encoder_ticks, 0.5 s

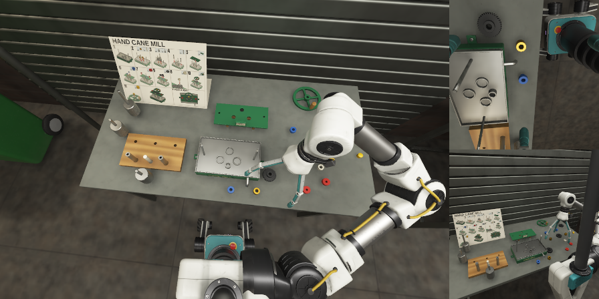R joints 113 58 -66 119 -57 109 106, 358 -167 222, -9 17 -98, -82 55 17, 175, tips 0 -96 200, 83 48 200, -83 48 200. Torso joints 203. Base. Camera 204 -7 876, 36 1 -93, 3 -100 -1
3339,2705,1302,3398,1404,3287,3252,175,0,-96,200,83,48,200,-83,48,200,203,0,0,2048

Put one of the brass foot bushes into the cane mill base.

3436,2593,1229,3427,1383,3293,3274,175,0,-96,200,83,48,200,-83,48,200,205,0,0,2048
